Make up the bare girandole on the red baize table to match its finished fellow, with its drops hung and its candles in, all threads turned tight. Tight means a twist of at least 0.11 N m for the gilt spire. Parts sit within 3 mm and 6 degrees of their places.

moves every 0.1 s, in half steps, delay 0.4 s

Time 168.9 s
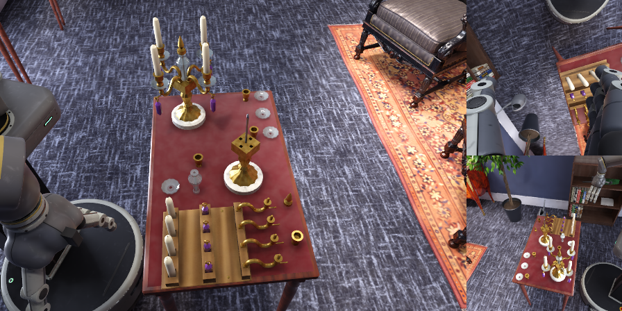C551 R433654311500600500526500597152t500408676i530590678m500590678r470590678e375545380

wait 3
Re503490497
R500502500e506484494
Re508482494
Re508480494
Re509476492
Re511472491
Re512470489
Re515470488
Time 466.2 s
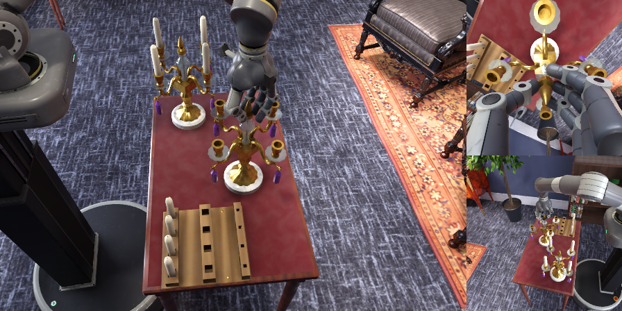C551 R516655411500600500579500562019t500480675i530511675m500522678r470511675e443545464

R502500505500502500500
hold
R500500500500500500500
hold
Ri500499500r500499500
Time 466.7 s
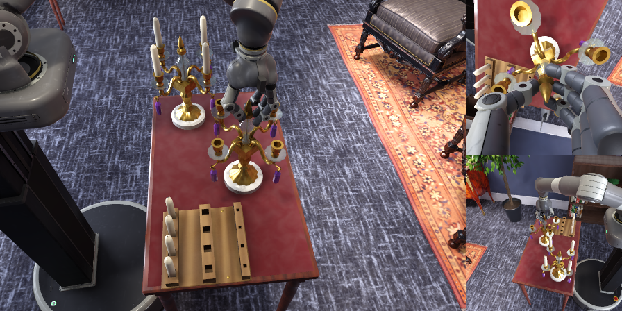C551 R516655411500600500594500535016t500482675i530510675m500521678r470510675e443546464

Rm500486495
hold
Rt500506498m500493498
Rt500499500i500501500m500500501r500501500
Rt500498500i500502500m500502500r500502500
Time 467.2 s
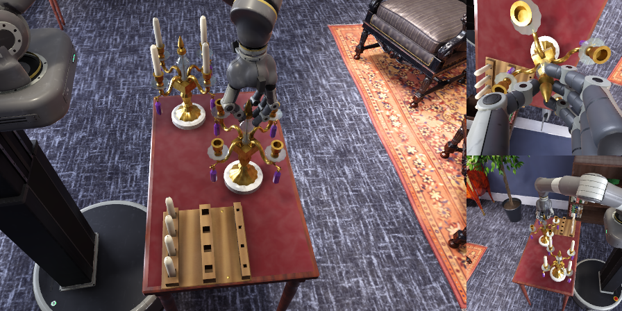C551 R515655411500600500594500534016t500482675i530510675m500521679r470510675e443546464

Rt500497500i500504500m500503500r500504500
Rt500497499i500505500m500504499r500505500
Rt500492500i500512501m500507499r500511501
Rt500491500i500512502m500504499r500512502
R500500500t500493501i500511502m500501500r500511502
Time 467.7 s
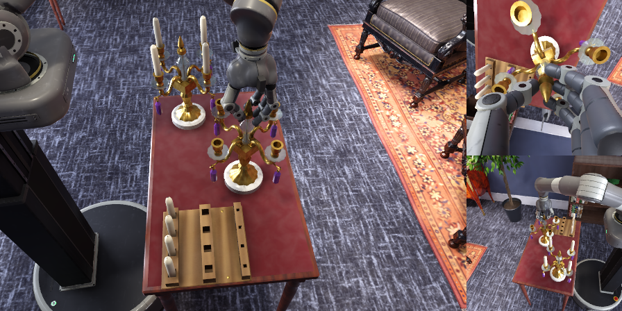C551 R516655411500600500594500534019t500480675i530510675m500523679r470510675e443546464

Rt500497501i500507502r500507502
hold
R499498502500490500500
R499498508500476500500
R499498508500476500500t500508500i500492500m500491500r500492500
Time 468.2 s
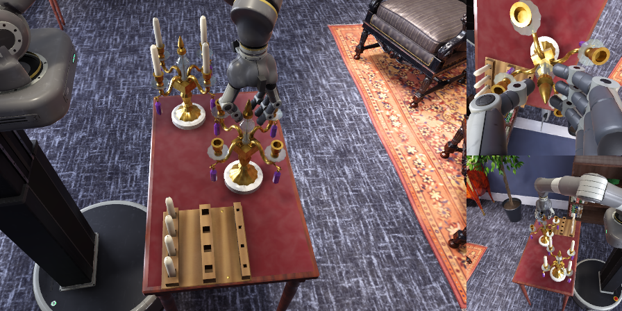C551 R516655411500600500594500534033t500472675i530521677m500528678r470521676e443546464

R499498504500486500500t500512500i500488500m500488500r500488500
Rt500506500i500497500m500496500r500497500
R500500500t500504498i500499499m500499498r500500499
Rt500508496i500499498m500495497r500499498
Rt500514494i500494498m500491497r500494498
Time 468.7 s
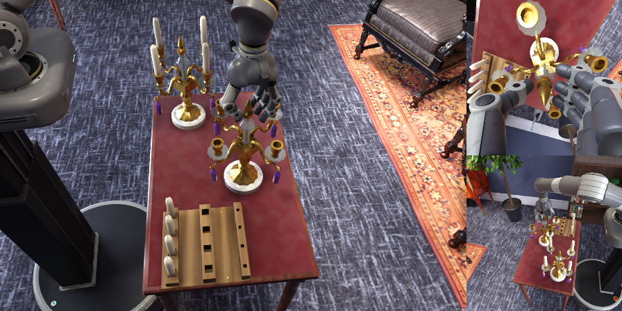C551 R516655412500600500589500546031t500472676i530525678m500526678r470525678e442545464

R500500500501510498500
R503500499501528498500t500514495i500495499m500490498r500495499
R503500499500540500500i500496499m500488497r500497499
R504500499500544500500r500497499
R504500501500542500500m500486496
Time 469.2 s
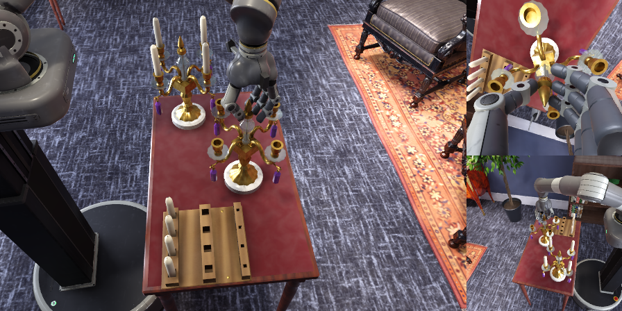C551 R515655412500600500588500548020t500478675i530518677m500522678r470518677e442545464

R503500503500538500500t500513495
R505500504500526500500
R505500504500512500500
hold
hold
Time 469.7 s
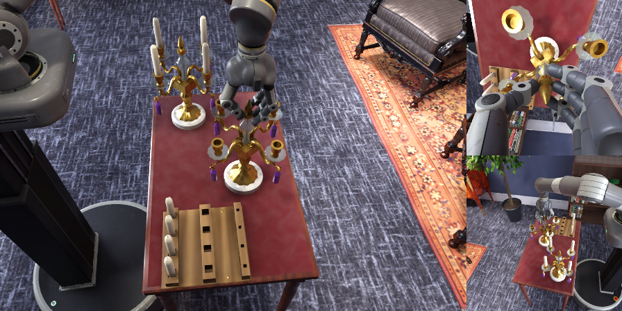C551 R515655411500600500599500516019t500480675i530512675m500522679r470512675e442546465

hold
hold
R502500501500500500500
hold
hold
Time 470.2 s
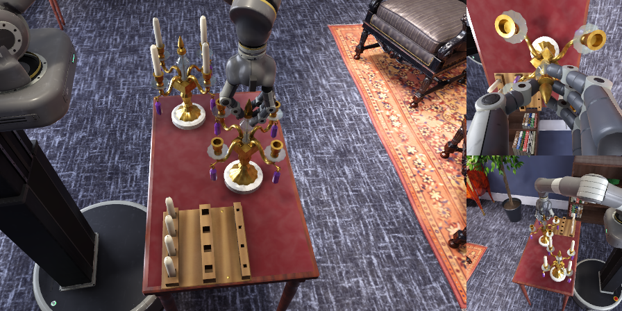C551 R515655411500600500600500504018t500480675i530512675m500522678r470512675e442546465

hold
Rt500509497m500491497
Rt500503499m500497499
Rt500499500i500501500m500501500r500501500
Rt500498500i500503500m500502500r500503500
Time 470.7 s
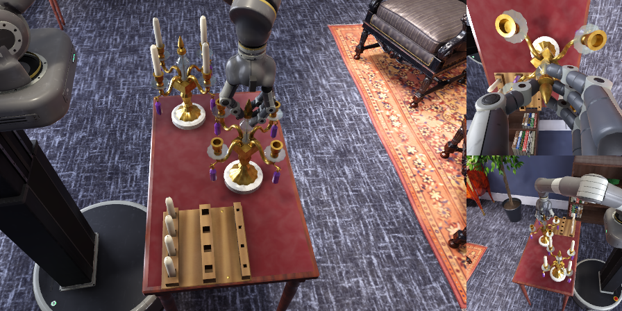C551 R515655411500600500600500505018t500480675i530512675m500522679r470512675e442546465

Rt500497500i500504500m500503500r500504500
Rt500496500i500506501m500505500r500506501
Rt500491500i500512502m500505500r500511502
Rt500490500i500512502r500512502
R498500499t500494501r500510502
Rt500498500i500505501
R500496500i500503501r500503501
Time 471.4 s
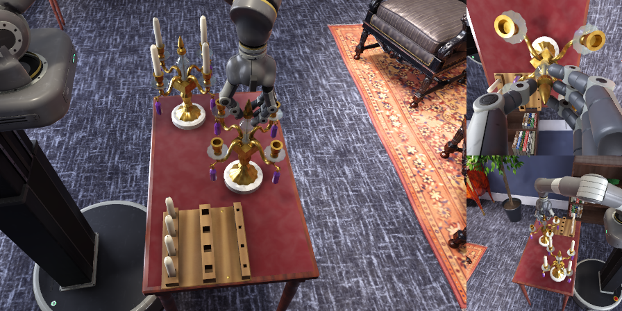C551 R515655412500600500600500505026t500476675i530515676m500525679r470515675e442546465

R502484501t500501500m500500499
R504470501
R502452501
R498440499t500503500i500498500m500497500r500498500
R496438499t500504499m500498499
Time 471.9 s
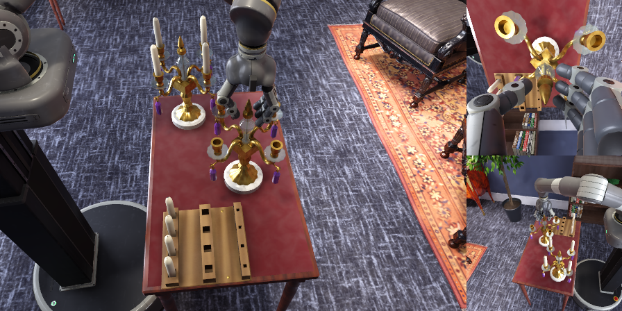C551 R515655412500600500600500505037t500469676i530527678m500529679r470527678e442546465

R489446494t500503500m500497500
R466458482t500504499i500497499r500498499
R440476465501500498500t500509497i500494498m500495499r500495498
R419502447t500501500i500498500m500499500r500499500
R407530437t500498501i500501501m500501501r500501501
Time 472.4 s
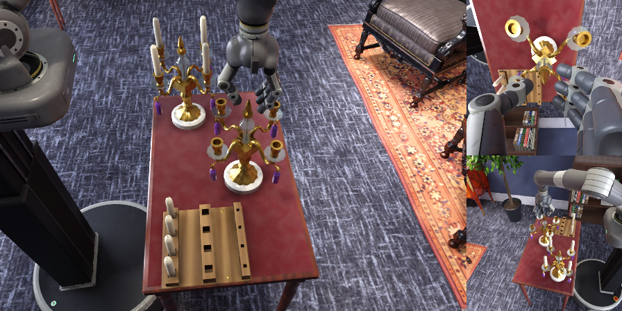C551 R515642412500600500600500505033t500471675i530527678m500527678r470527678e438539463

R411554434500500500500m500502501
R416568436501500498500
R419578439499502497500
R425582443e543522485
R429590448499500497500e556530479
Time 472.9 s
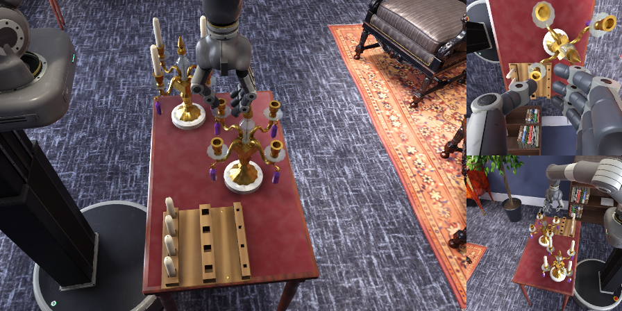C551 R498639400502600500600498505026t500475674i530524678m500524678r470524677e430532462

R436596453
R439600456499500497500
R445604462e578558457
R458612473e581578462
R474616485499500497500e576590465
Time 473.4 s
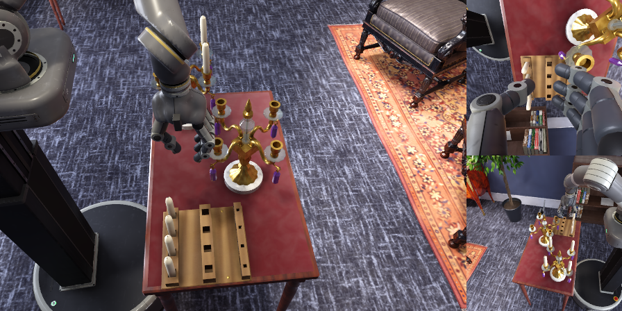C551 R477661384504600501600496504029t500473675i530525678m500525678r470525678e440536456

R488608492e561590476
R497594497e545582479
R499572502e530562487
R499550502e519546494
R502534501
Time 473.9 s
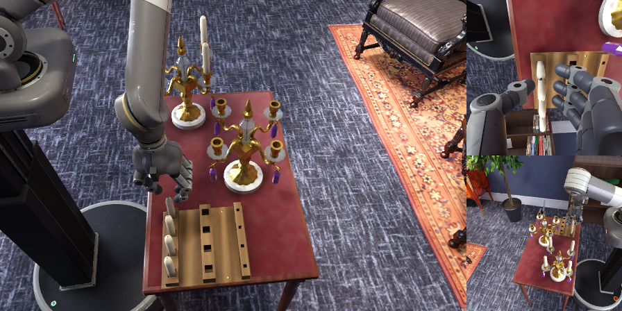C551 R464692375505600500600495504029t500473675i530525678m500525678r470525678e462554445

R502522501
R502512501
hold
hold
Ri500499500m500499500r500499500
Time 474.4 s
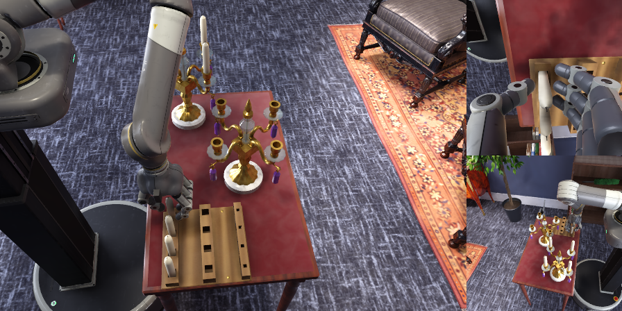C551 R463710374506600500600494504029t500473675i530525678m500525678r470525678e470570442

R498506499t500504500i500495500m500495500r500495500
R498514499
R501514498
R500508500r500499500
Rt500501500r500499500
R500500500t500502500i500499500m500498500r500499500
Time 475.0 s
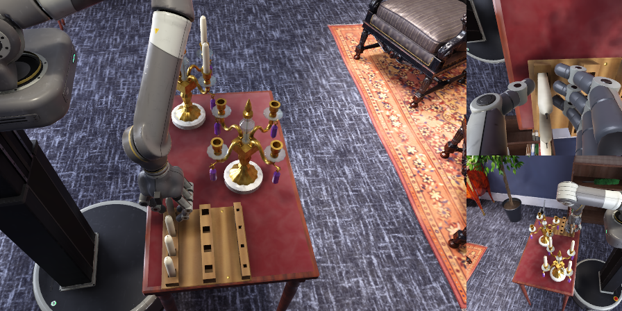C551 R464713374506600500600494504028t500473676i530524678m500524678r470524678e471572441

Ri500496500m500497500r500497500
Rt500504500i500495500m500495500r500495500
Ri500495500m500495500r500495500
Rt500504500m500499500r500496500
Rt500501499i500499499m500499499r500500499
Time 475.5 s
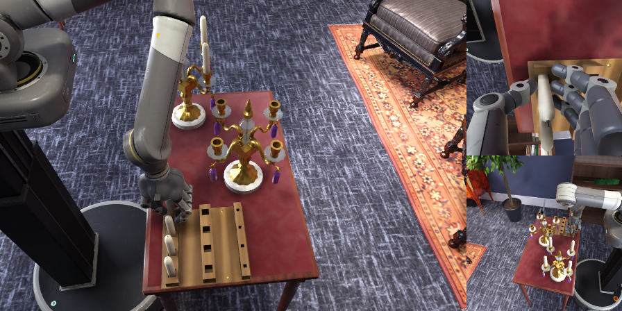C551 R464715374506600500600494504019t500477675i530520678m500520678r470520678e472574441

Rt500503498i500499499m500497498r500500499
hold
Rt500504499i500498500m500495499r500499500
hold
hold
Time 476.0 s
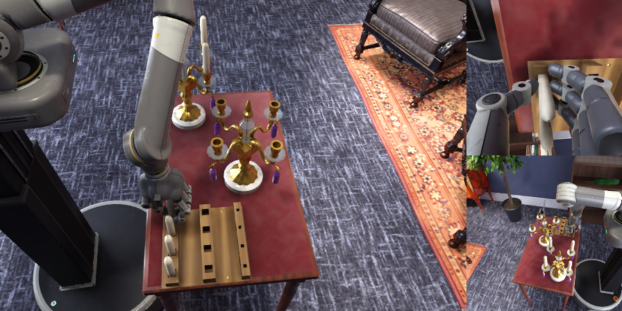C551 R464715374506600500600494504015t500479676i530515678m500518678r470515678e472574441

R500488500
R500474500e491480508
R498462499e487470513
R503452499
R522444493499496502500
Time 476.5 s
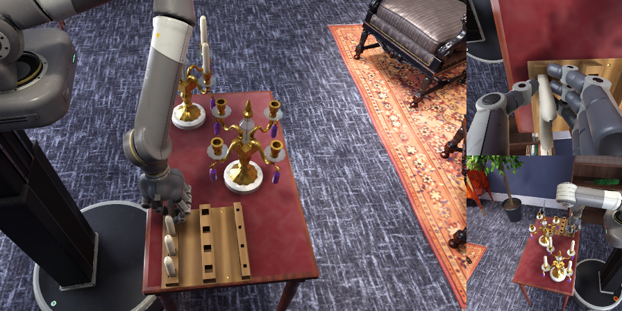C551 R464714374506600500600494504014t500480675i530513677m500518679r470515677e472574441

R541438484499494502500e478450501
R566426480500490500500e476448502
R582416482500488500500e473450504
R589412488499486502500e472454507
R592412498499484502500e473462510
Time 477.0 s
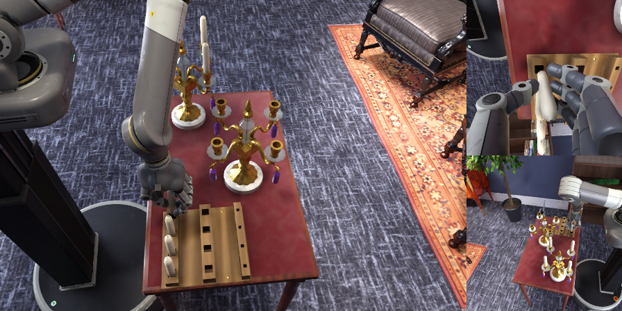C551 R467702373506600500600494506014t500480675i530513677m500518679r470515677e468564442

R595412507500484500500e475468512
R593414519500484500500e477472513
R590414533500482500500e475476517
R588418545500480500500
R586426559500482500500
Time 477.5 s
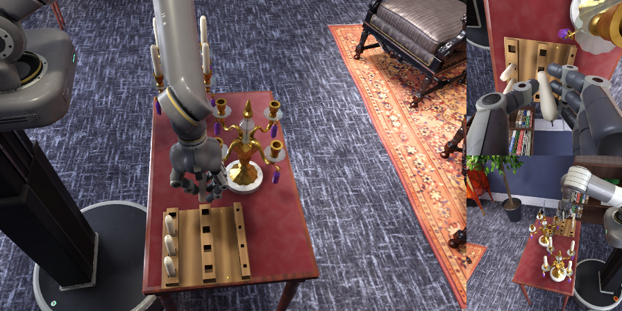C551 R490678371506600501598494519014t500480675i530513677m500518679r470515677e460550444

R582432570500482500500
R575442583500482500500
R569450595501482498500
R561462605501484498500
R553476611500486500500
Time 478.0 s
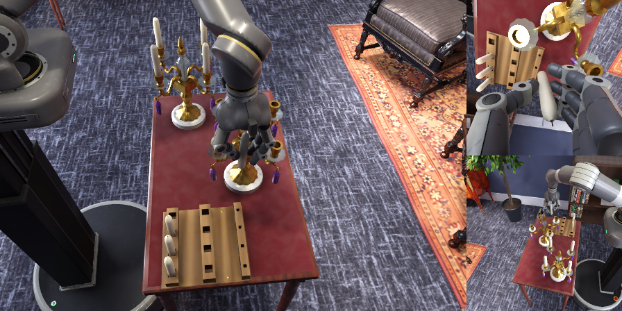C551 R514655383505600501594495535014t500480675i530513677m500518679r470515677e453543449

R544490612500486500500
R536502605502488501500
R523508586502492501500
R514510564
R507510542501498498500
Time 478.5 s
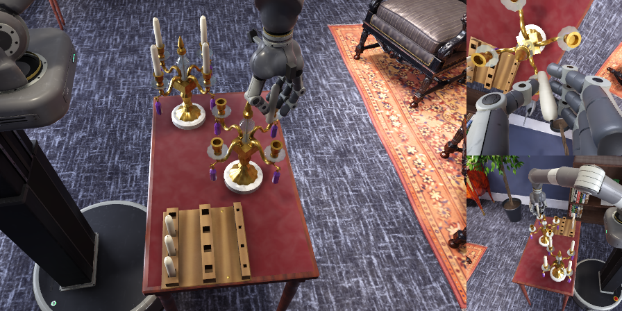C551 R531644411505600501587495549014t500480675i530513677m500518679r470515677e447542456

R504508527m500494498r500499500
R502504513
hold
hold
hold
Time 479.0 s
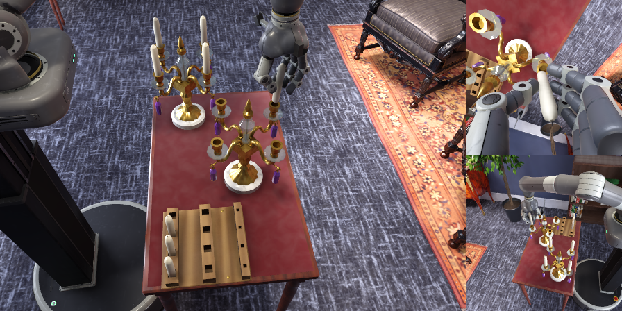C551 R535647430505600501584495554014t500480675i530513677m500518679r470515677e445546462

R499508497503500499500
R499516496505500498500
R499516496
R499512497
R498510499
R500512500
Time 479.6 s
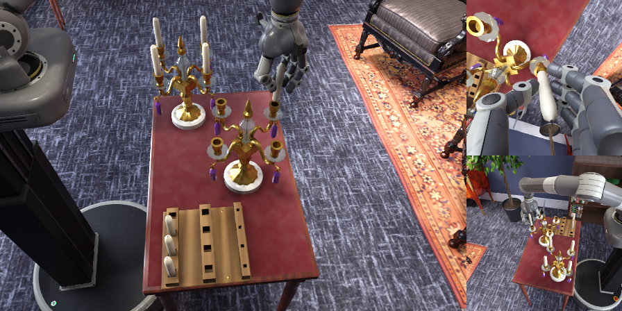C551 R535648431505600502584494554014t500480675i530513677m500518679r470514677e445546462

R500516500
R498520499
R498518499
R500514500
R500508500
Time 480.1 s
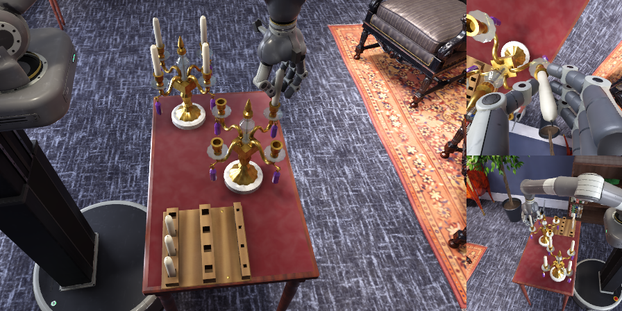C551 R535652431506600504584493554014t500480675i530513677m500518679r470514677e446547462

hold
hold
hold
Rt500501500m500497499
Rt500501500m500499500
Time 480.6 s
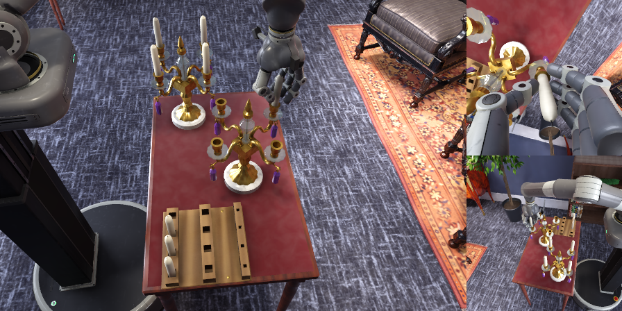C551 R535656431506600504584493554014t500480675i530513677m500518679r470514677e447549463

Rt500498500i500502500m500502500r500502500
Rt500497500i500503500m500503500r500503500
Rt500496500i500505500m500504500r500505500
Rt500492500i500512500m500508499r500510500
Rt500494500
Rm500504500r500507501
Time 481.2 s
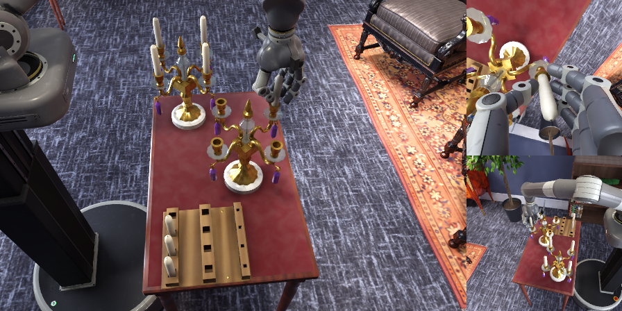C551 R535656431506600504584493554016t500480676i530513677m500519679r470514677e447549463

Ri500504501r500504501
hold
R500492500
R500478500
R500460500m500500499
